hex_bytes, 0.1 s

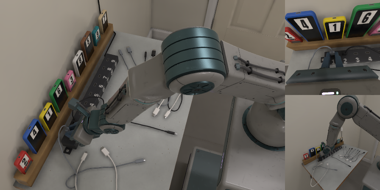R -233 831 455, -67 71 21, 30 0 95, 15. Base. Camera 891, 0 81 58, 100 1 0

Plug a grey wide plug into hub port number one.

8058008008057A07F1FFF800800800
